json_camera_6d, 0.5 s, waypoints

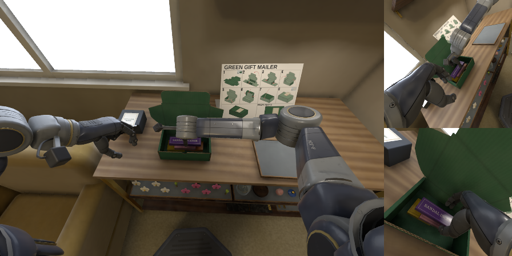R -26 43 692, 0 64 77, 3 -77 64, 57, tips 15 11 124, 24 82 125, 6 83 125, -10 41 65, -21 39 59. L -197 58 447, 19 61 76, -59 70 -41, 36, tips 16 -21 125, 24 -72 126, 6 -72 125, -10 -40 66, -21 -39 59. Base. Head -3 50. Camera 647, 0 -64 -77
{"right": {"position": [-0.026, 0.043, 0.692], "rotation": [-0.999, -0.023, 0.022, 0.032, -0.769, 0.638], "gripper": 0.057, "thumb": [0.015, 0.011, 0.124], "index": [0.024, 0.082, 0.125], "middle": [0.006, 0.083, 0.125], "ring": [-0.010, 0.041, 0.065], "little": [-0.021, 0.039, 0.059]}, "left": {"position": [-0.197, 0.058, 0.447], "rotation": [0.782, 0.374, -0.499, -0.592, 0.695, -0.407], "gripper": 0.036, "thumb": [0.016, -0.021, 0.125], "index": [0.024, -0.072, 0.126], "middle": [0.006, -0.072, 0.125], "ring": [-0.010, -0.040, 0.066], "little": [-0.021, -0.039, 0.059]}, "base": [0.000, 0.000, 0.000], "head": [-0.053, 0.871]}

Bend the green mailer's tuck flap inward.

{"right": {"position": [0.048, 0.048, 0.616], "rotation": [-0.926, 0.194, -0.323, -0.363, -0.689, 0.627], "gripper": 0.057, "thumb": [0.015, 0.011, 0.124], "index": [0.024, 0.083, 0.125], "middle": [0.006, 0.083, 0.125], "ring": [-0.010, 0.040, 0.066], "little": [-0.021, 0.039, 0.059]}, "left": {"position": [-0.196, 0.058, 0.447], "rotation": [0.782, 0.374, -0.499, -0.592, 0.695, -0.408], "gripper": 0.037, "thumb": [0.016, -0.021, 0.124], "index": [0.023, -0.072, 0.126], "middle": [0.006, -0.073, 0.125], "ring": [-0.010, -0.040, 0.066], "little": [-0.022, -0.039, 0.060]}, "base": [0.000, 0.000, 0.000], "head": [-0.052, 0.871]}
